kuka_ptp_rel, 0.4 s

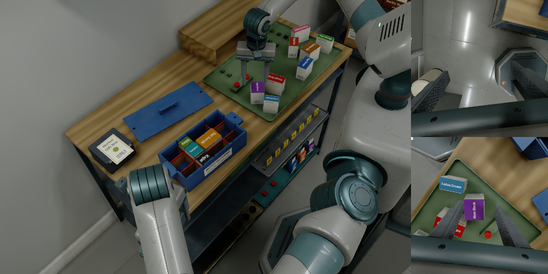R joints 108 53 -111 127 -85 78 -35, 482 -259 120, 0 1 -100, 96 28 0, 65. L joints 118 82 -90 126 -70 109 -128, 391 449 272, 0 0 -100, 9 -100 0, 128. Torso joints 651. Base. Camera 116 669 1087, 34 -51 -79, -88 -47 -8

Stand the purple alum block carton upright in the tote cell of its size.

R: PTP_REL {A1 -1.76, A2 0.92, A3 -0.56, A4 -0.04, A5 -2.11, A6 -0.56, A7 -3.67}
